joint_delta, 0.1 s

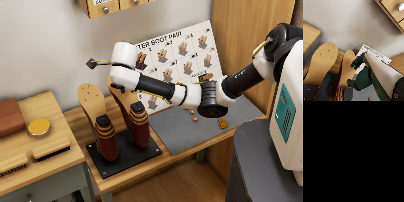R joints 24 21 95 -17 -110 68, 453 -455 1040, 0 0 -100, 12 -99 0, 40, tips 15 19 125, 24 74 126, 6 74 125, -10 40 66, -22 39 60. Torso joints 459. Base. Camera 368 581 1912, -1 -73 -68, -100 6 -4

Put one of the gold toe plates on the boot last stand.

R374633574655543560500t500500500m500500500r500500500l500500500 B500500500
